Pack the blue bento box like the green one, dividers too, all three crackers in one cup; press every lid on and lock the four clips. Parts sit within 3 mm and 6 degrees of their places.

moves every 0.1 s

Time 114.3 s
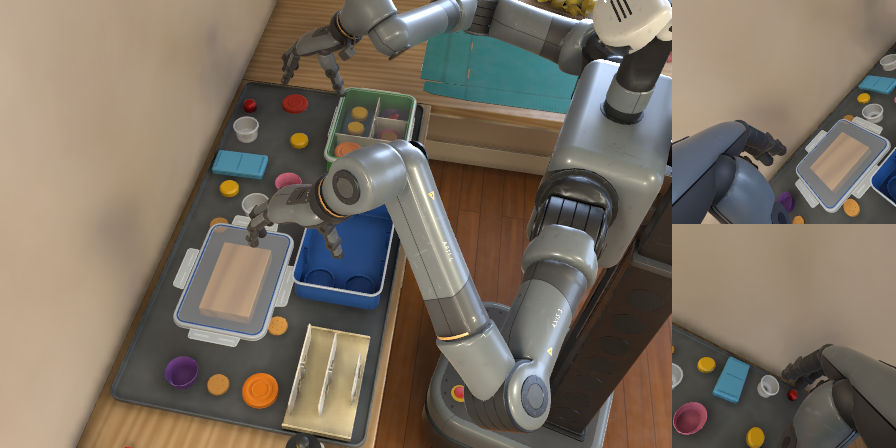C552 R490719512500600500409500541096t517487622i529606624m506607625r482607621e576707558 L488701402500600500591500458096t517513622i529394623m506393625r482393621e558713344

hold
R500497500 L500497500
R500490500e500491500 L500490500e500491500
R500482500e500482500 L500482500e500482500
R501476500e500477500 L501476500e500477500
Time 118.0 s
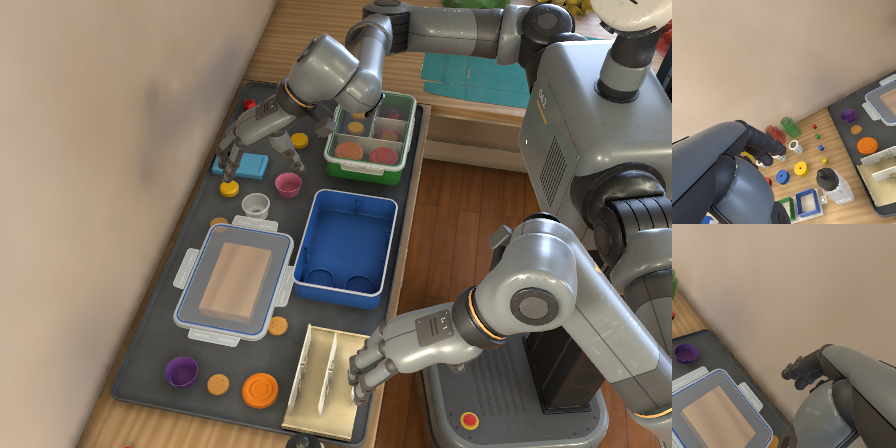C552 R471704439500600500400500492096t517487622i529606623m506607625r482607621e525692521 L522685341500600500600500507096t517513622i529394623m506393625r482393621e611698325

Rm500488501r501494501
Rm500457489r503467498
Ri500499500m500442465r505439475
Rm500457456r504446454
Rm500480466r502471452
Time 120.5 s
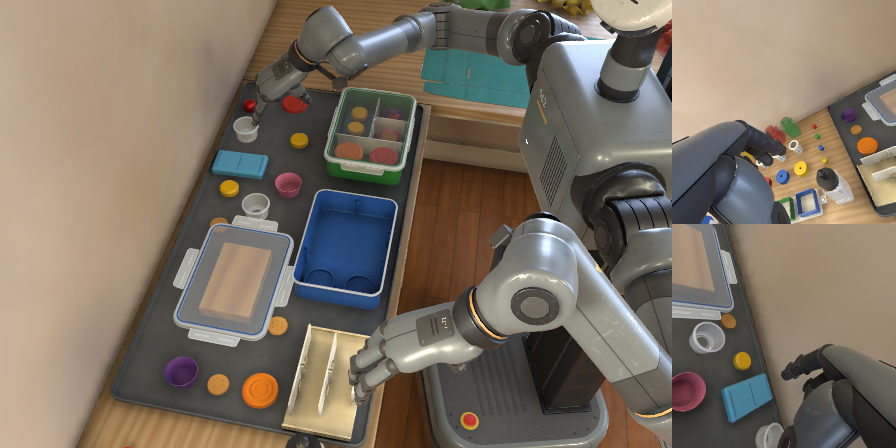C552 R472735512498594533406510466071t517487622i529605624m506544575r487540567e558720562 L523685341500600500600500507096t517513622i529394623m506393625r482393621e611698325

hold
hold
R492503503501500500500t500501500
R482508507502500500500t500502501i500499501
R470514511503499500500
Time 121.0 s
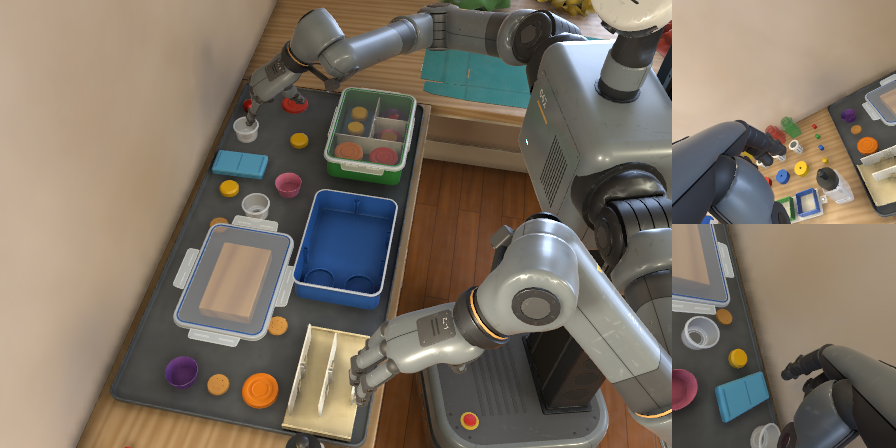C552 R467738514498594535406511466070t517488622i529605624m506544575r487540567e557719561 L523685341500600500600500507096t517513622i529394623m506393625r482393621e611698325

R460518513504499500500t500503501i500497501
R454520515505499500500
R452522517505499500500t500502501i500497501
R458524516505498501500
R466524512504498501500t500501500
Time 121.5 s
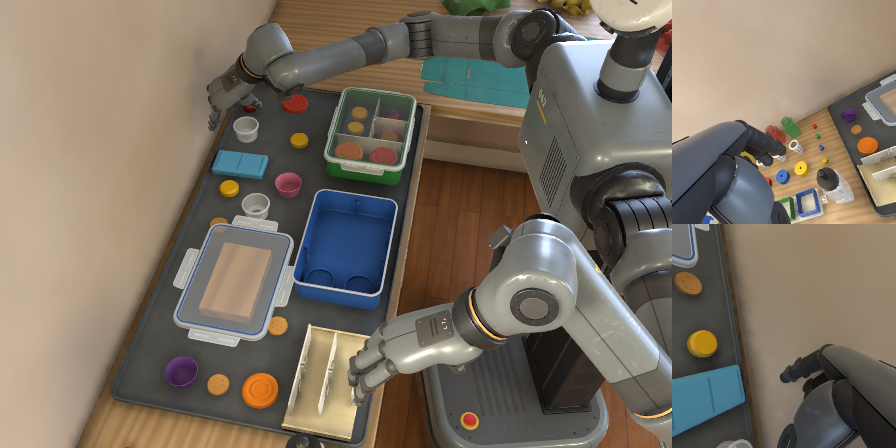C552 R446748522498591542407514465065t517491623i529601625m506544575r487540567e546718552 L522686341500600500600500507096t517513622i529394623m506393625r482393621e612698325

R479523507
R491520503
R498513502
hold
hold
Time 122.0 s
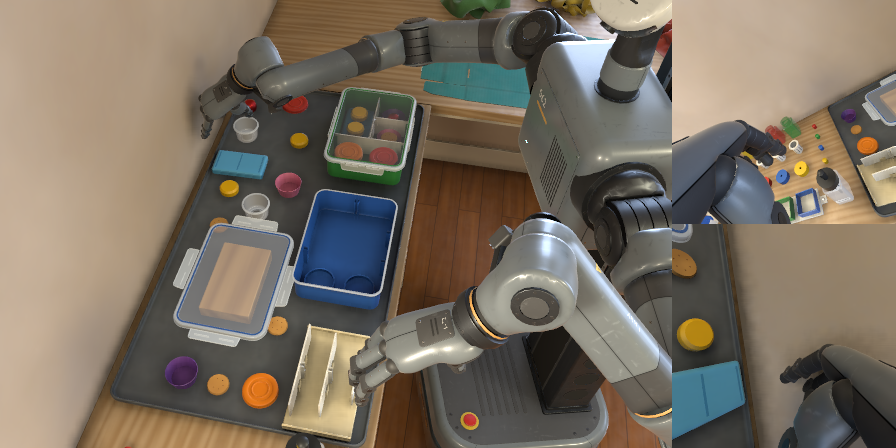C552 R440756524497590544407514465064t517492623i529601625m506544575r487540567e545720548 L523685341500600500600500507096t517513622i529394623m506393625r482393621e611698325

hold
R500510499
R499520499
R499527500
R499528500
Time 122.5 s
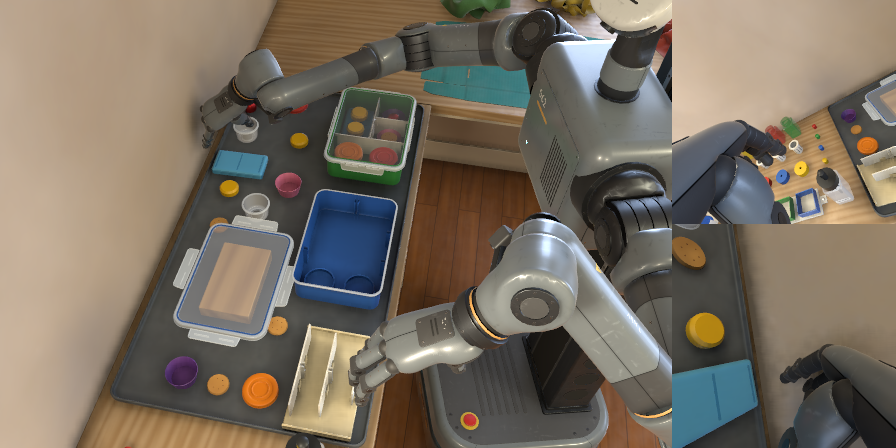C552 R440765524497590544407514465064t517492623i529601625m506544575r487540567e545723547 L522685341500600500600500507096t517513622i529394623m506393625r482393621e611698325

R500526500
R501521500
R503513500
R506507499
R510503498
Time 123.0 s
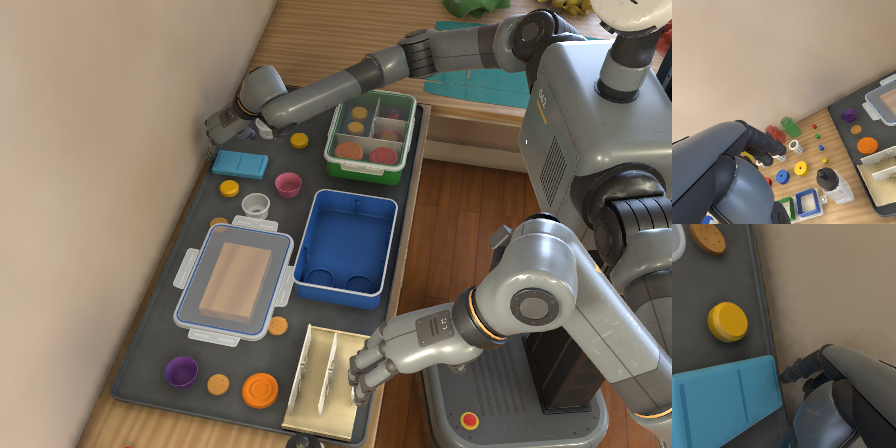C552 R441773524497590544407514465064t517492623i529601625m506544575r487540567e547726546 L522685341500600500600500507096t517513622i529394623m506393625r482393621e611698325

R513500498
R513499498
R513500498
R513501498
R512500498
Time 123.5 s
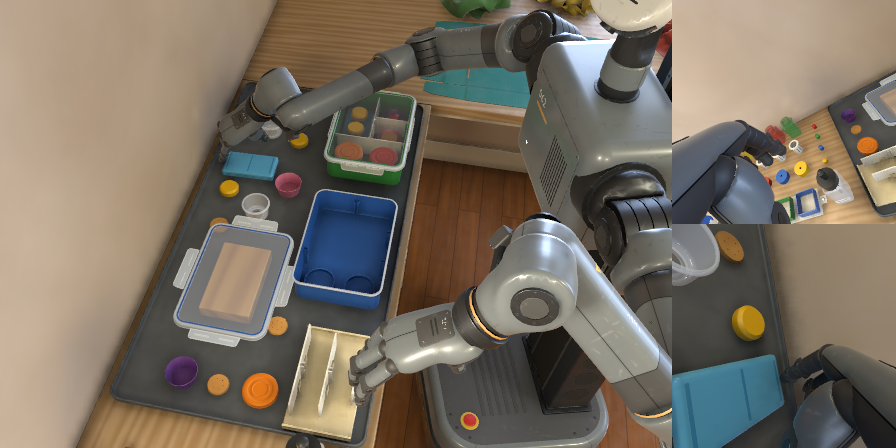C552 R448773523497590544407514465064t517492623i529601625m506544575r487540567e552728550 L522685341500600500600500507096t517513622i529394623m506393625r482393621e611698325

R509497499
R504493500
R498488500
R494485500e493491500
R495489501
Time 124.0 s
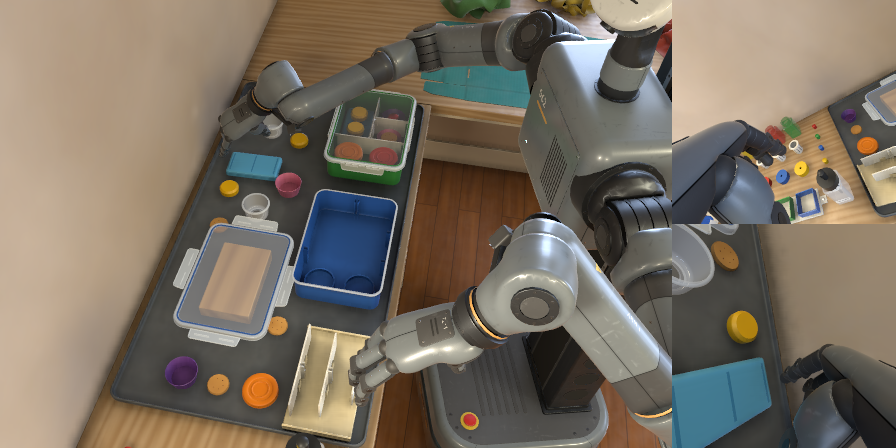C552 R448768523497590544407514465064t517492623i529601625m506544575r487540567e552726552 L522685341500600500600500507096t517513622i529394623m506393625r482393621e611698325

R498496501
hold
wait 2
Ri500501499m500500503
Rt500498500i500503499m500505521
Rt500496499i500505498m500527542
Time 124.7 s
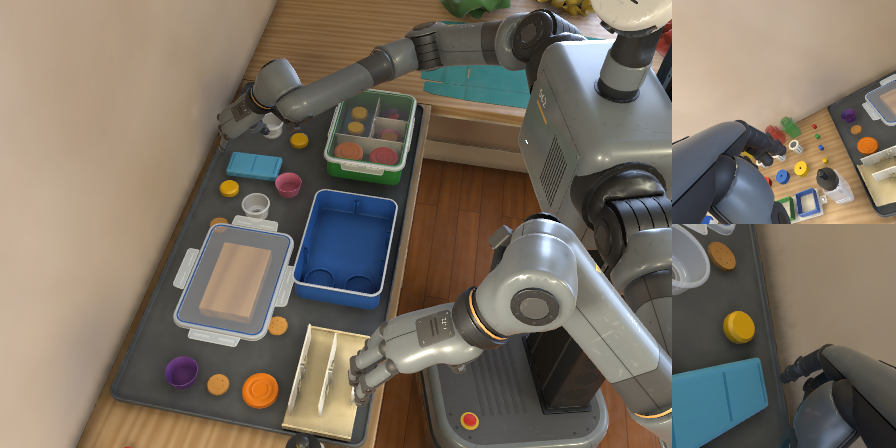C552 R448768523497590544407514465065t517491623i529602625m506544582r487540567e551726552 L522685341500600500600500507096t517513622i529394623m506393625r482393621e611698325

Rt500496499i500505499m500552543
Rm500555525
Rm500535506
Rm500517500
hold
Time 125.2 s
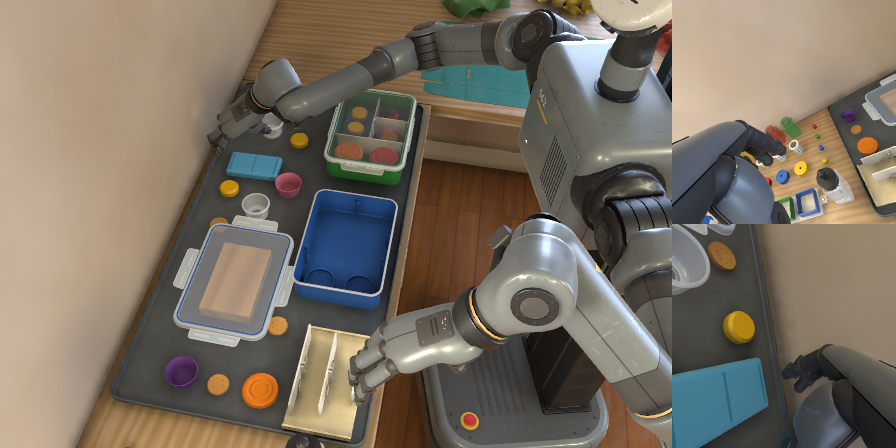C552 R448768523497590544407514465096t517487622i529606623m506604624r487540567e551726552 L522685341500600500600500507096t517513622i529394623m506393625r482393621e611698325

R501499500500498500500t500502501i500498501m500501500
R504497497496489497500
R508495494492479494500i500496502m500498500
R510495492490474493500t500505501i500499500m500498500
R511498492489473493500t500514504i500495502m500493501r500500498
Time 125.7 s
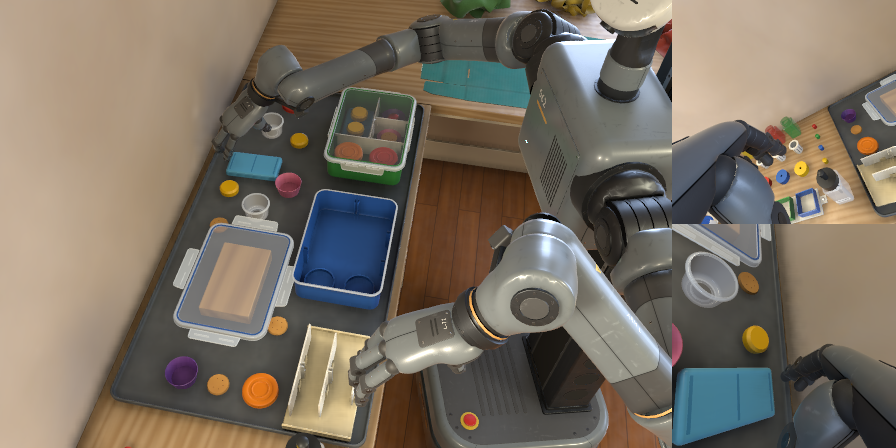C552 R451767520493594534421516441096t517490623i529603624m506604625r487540567e553723556 L523685341500600500600500507096t517513622i529394623m506393625r482393621e611698325

R511500491488473492500t500504501i500497500m500495500r500500499
R510502491489473492500t500508502i500493502m500496501r500500499
R509505492489473493500t500495499i500499500m500500499r500500501
R508508493488473492500t500498499i500497500m500496500
R507509494489474492500t500498498i500499499
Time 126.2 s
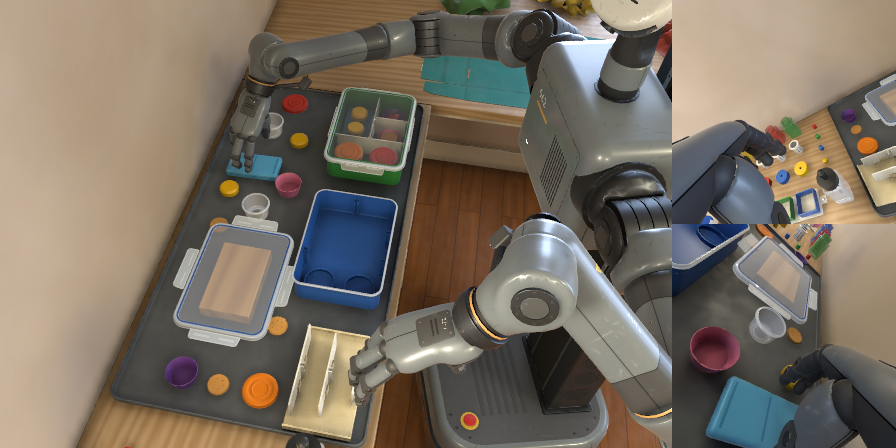C552 R456769515495599510462508408085t517496624i528597626m506598625r487540567e551720555 L523685341500600500600500507096t517513622i529394623m506393625r482393621e611698325

R506509494490476493500t500502499i500498499
R503506496494485496500t500502500i500501500m500499500
R501502499t500512502i500495501m500493500r500500498
R501500501500499500500t500501500i500498500m500499500r500499500
Rt500505500i500497500m500499500r500500499
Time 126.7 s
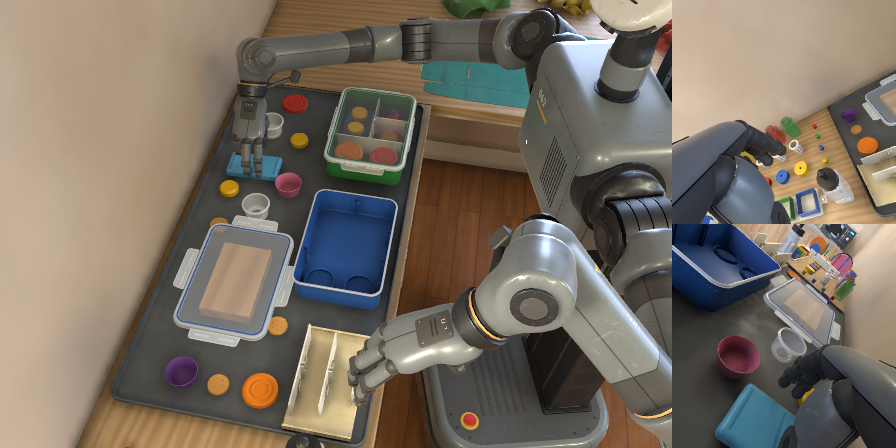C552 R458771513500600500485500401072t517503625i528593626m506592625r487540566e546720549 L522686341500600500600500507096t517513622i529394623m506393625r482393621e612698325

Rt500510500i500495500m500496499r500500497
Rt500497499i500501499m500502499r500500501
Rm500503500
hold
R500500501i500502500
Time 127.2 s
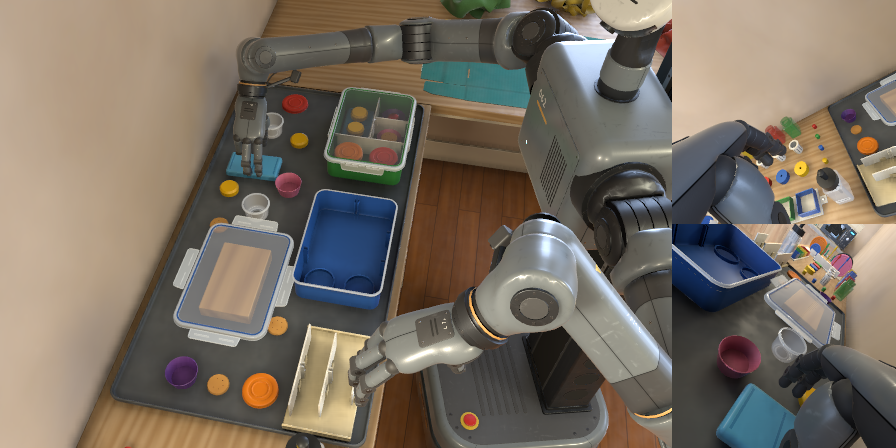C552 R458771513500600500484500401077t517501624i528594624m506594625r487540567e546720550 L522685341500600500600500507096t517513622i529394623m506393625r482393621e612698325

hold
hold
hold
R501508498t500501500i500498500m500499500
R501515497t500502500i500497500m500498500
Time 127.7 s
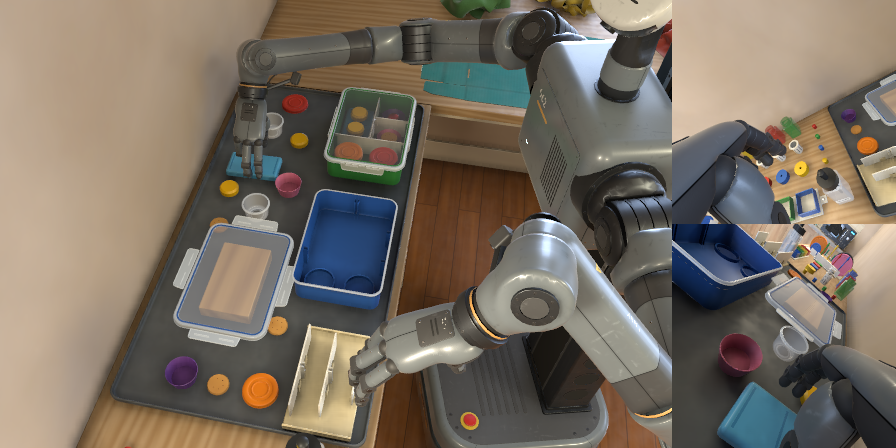C552 R458773513500600500484500401078t517500623i528594625m506594625r487540567e546721549 L523685341500600500600500507096t517513622i529394623m506393625r482393621e611698325

R501517498t500505501r500500499
R500514500t500501500r500501500
R500509500
hold
hold
Rt500503500i500496500m500497500r500499500
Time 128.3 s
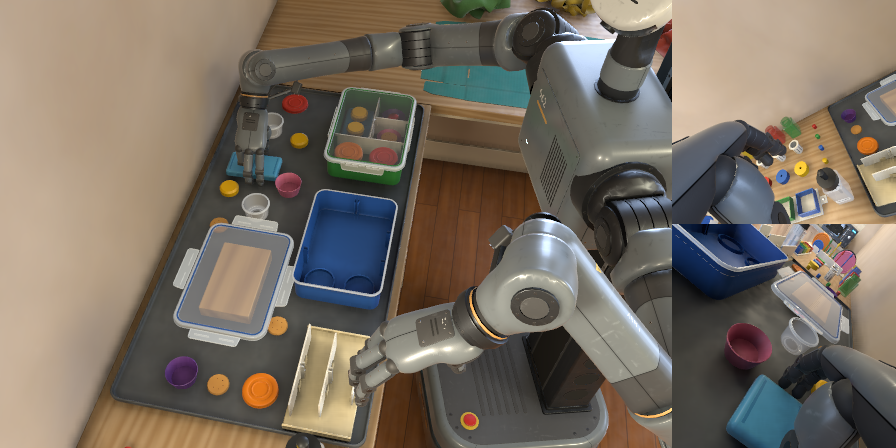C552 R458779512500600500484500401074t517501623i528592625m506593625r487541567e546723548 L523685341500600500600500507096t517513622i529394623m506393625r482393621e611698325

Rt500506500i499494500m500495500
Ri499494500m500495500
Rt500505500i499494500m500495500
Rt500501500i500499500m500495500
Rm500495500
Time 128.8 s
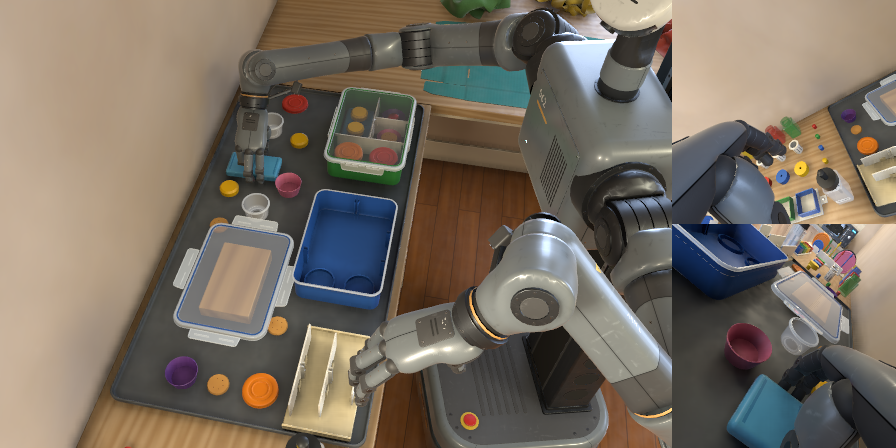C552 R458778512500600500484500401064t517505623i527586625m506585625r487540567e546723548 L522685341500600500600500507096t517513622i529394623m506393625r482393621e611698325

Rt500503500i500498500m500499500
Rt500508500i500496500m500499499r500500498
Rt500512500i500495500m500497499r500500497
Rt500513500i500494500m500495499r500500497
Rt501512500i499493500r500500497
Rm500494500r500500497
Rr500500497
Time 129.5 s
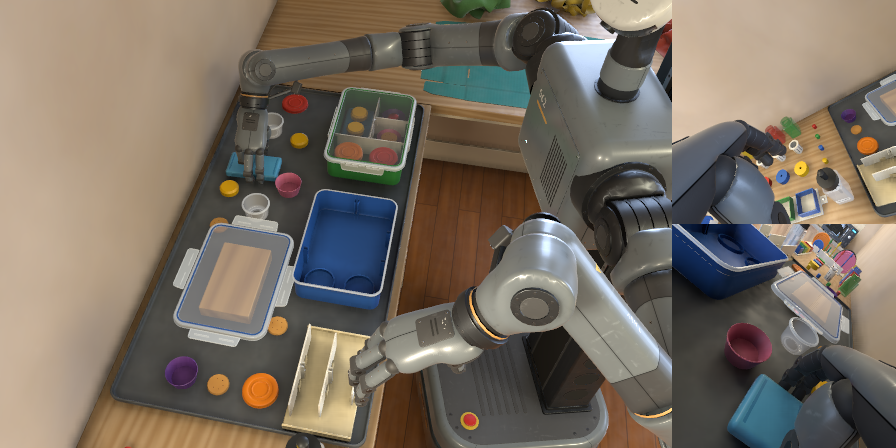C552 R458779512500600500484500401062t516507624i527585625m506586624r487540562e546723548 L522685341500600500600500507096t517513622i529394623m506393625r482393621e611698325

Rr500500497
hold
R500498500r500501497
R500489500
R501478499500502500500
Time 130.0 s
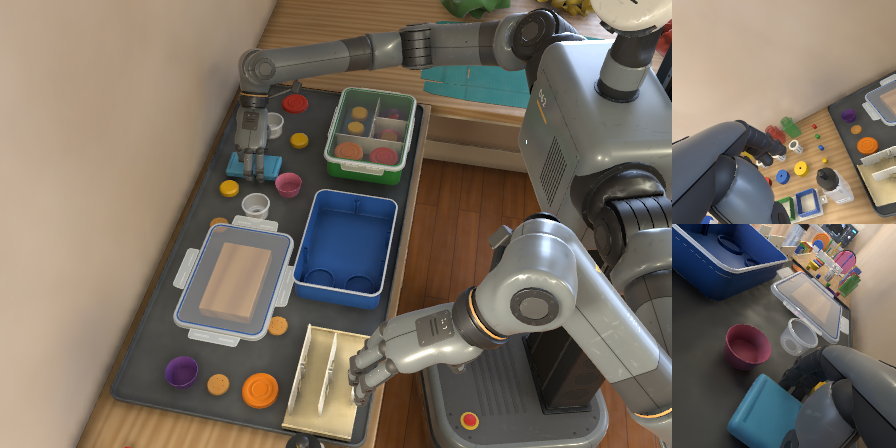C552 R458777512500600500484500401062t517507624i527585625m506585625r487541558e546722548 L522686341500600500600500507096t517513622i529394623m506393625r482393621e611698325

R505466495500510500500r500501499
R510461490500518500500
R517466481500525500500
R524477473500529500500r500501499
R532488464500531500500
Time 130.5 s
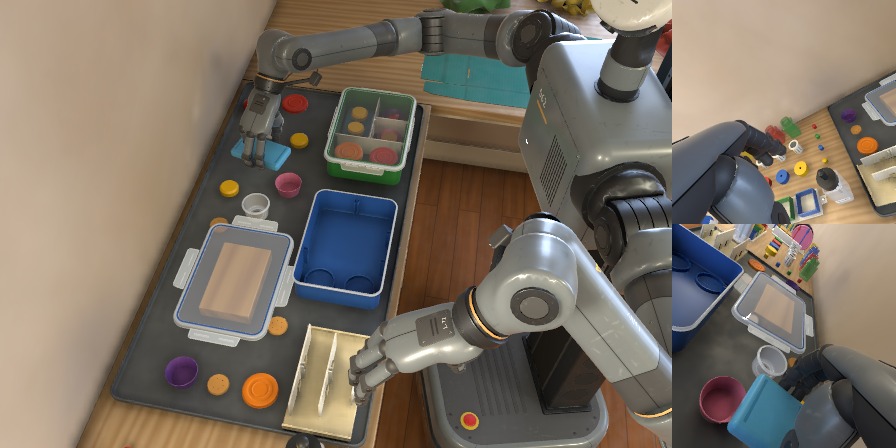C552 R465761505500600501451501413062t517507624i527585625m506585625r487542557e556721560 L523685341501600500600500507096t517513622i529394623m506393625r482393621e611698325

R536495459499532500500
R538498456499532500500
R538499455499533500500
R538498456499534500500
R537498457500533500500
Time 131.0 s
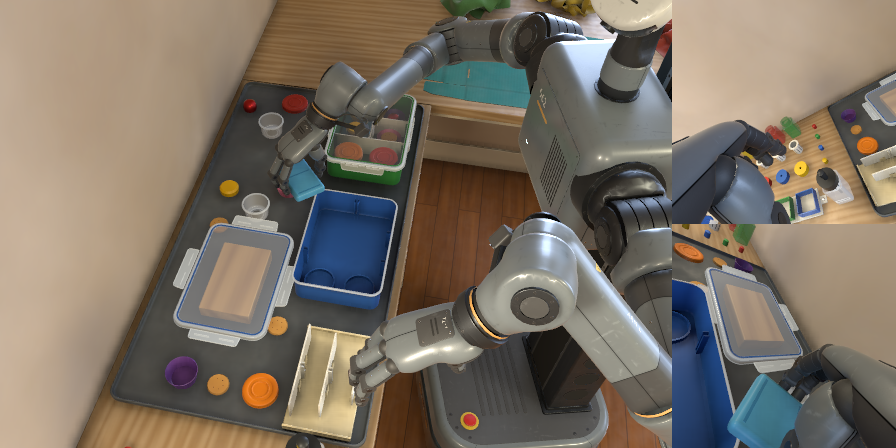C552 R485759482501600500410501457062t517507624i527585625m506585625r486543556e565730560 L523685341500600500600500507096t517513622i529394623m506393625r482393621e611698325

R537498457500533501500
R535498457500533501500
R532498461500530500500
R527499468500525500500
R519505479501517500500
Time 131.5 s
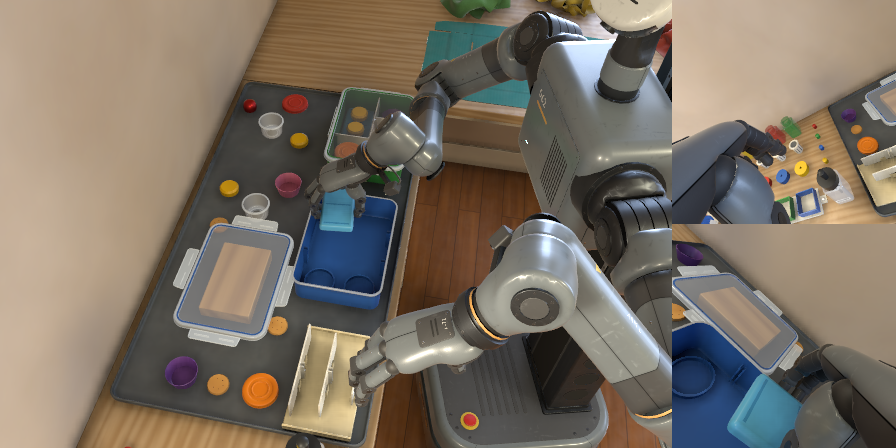C552 R503758461500600499401500511062t517507624i527585625m506585625r486543556e558744538 L522686341500600500600500507096t517513622i529394623m506393625r482393621e612698325

R511509488501510499500
R504508496
hold
R500500500
hold
hold
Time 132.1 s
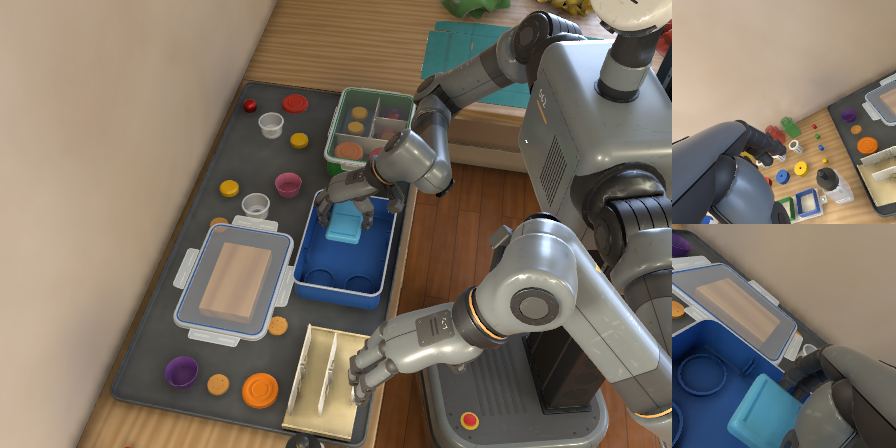C552 R506761458501600500402500520062t517507624i527585625m506585625r486543556e558746533 L522685341500600500600500507096t517513622i529394623m506393625r482393621e611698325

hold
R501510501501499501500
R503522502502499501500e506501508
R503530502e508502509
R501531501e509503507
